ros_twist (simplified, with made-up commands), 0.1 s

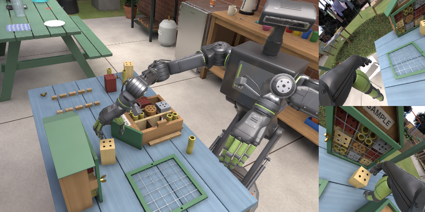R 665 -255 122, -2 0 -100, 88 -47 -2, 59, tips 15 9 124, 23 84 125, 6 84 125, -10 40 66, -21 39 60. L 502 162 266, 0 0 -100, -100 0 0, 96, tips 15 12 123, 21 -106 124, 4 -106 125, -13 -107 122, -28 -104 102. Base. Camera 1025 323 771, -59 -55 -60, -72 69 8

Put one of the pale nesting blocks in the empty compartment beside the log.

right_twist: {linear: {x: 0.073, y: 0.037, z: 0.005}, angular: {x: 0.00, y: -0.03, z: -0.08}}
right_gripper: {position: 0.059}
right_thumb: {thumb_x: 0.000, thumb_y: 0.000, thumb_z: 0.000}
right_index: {index_x: 0.000, index_y: 0.000, index_z: 0.000}
right_middle: {middle_x: 0.000, middle_y: 0.000, middle_z: 0.000}
right_ring: {ring_x: 0.000, ring_y: 0.000, ring_z: 0.000}
right_little: {little_x: 0.000, little_y: 0.000, little_z: 0.000}
left_twist: {linear: {x: 0.000, y: 0.000, z: 0.000}, angular: {x: 0.00, y: 0.00, z: 0.00}}
left_gripper: {position: 0.096}
left_thumb: {thumb_x: 0.000, thumb_y: 0.000, thumb_z: 0.000}
left_index: {index_x: 0.000, index_y: 0.000, index_z: 0.000}
left_middle: {middle_x: 0.000, middle_y: 0.000, middle_z: 0.000}
left_ring: {ring_x: 0.000, ring_y: 0.000, ring_z: 0.000}
left_little: {little_x: 0.000, little_y: 0.000, little_z: 0.000}
cmd_vel: {linear: {x: 0.000, y: 0.000}, angular: {z: 0.00}}
